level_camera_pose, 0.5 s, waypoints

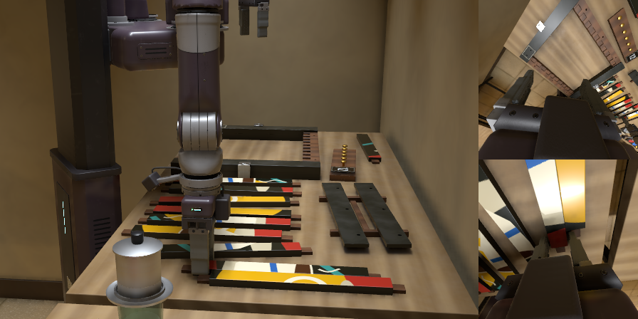R -62 435 943, 0 100 -1, -11 0 -99, 42. L 41 113 1821, 0 100 0, 48 0 -88, 94. Base. Camera 456, 0 26 96, 100 0 0
R485609486500600499489500401042 L510528705500600500548500412094 B500500500

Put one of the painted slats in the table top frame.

R485609486500600500490500401024
